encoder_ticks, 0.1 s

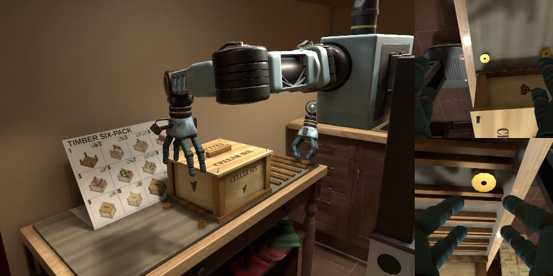R joints 37 77 -71 104 -82 54 9, 363 -300 67, -4 41 -91, -99 -10 0, 38, tips 19 -27 131, 19 27 131, -19 27 131, -19 -27 131. L joints 79 99 -85 123 -92 84 20, 345 413 238, 0 0 -100, 100 -7 0, 109, tips 19 62 132, 19 -63 132, -19 -63 132, -19 63 132. Torso joints 860. Base. Camera -273 914 533, 69 -67 -27, -70 -71 -3
2470,2925,1238,3226,1110,2661,2147,38,19,-27,131,19,27,131,-19,27,131,-19,-27,131,2944,3173,1079,3447,1001,3000,2276,109,19,62,132,19,-63,132,-19,-63,132,-19,63,132,860,0,0,2048

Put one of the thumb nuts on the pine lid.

2451,2889,1226,3179,1102,2636,2126,38,19,-28,132,19,27,132,-19,27,132,-19,-27,132,2944,3173,1079,3447,1001,3000,2276,90,19,51,131,19,-52,131,-19,-52,131,-19,52,131,860,0,0,2048
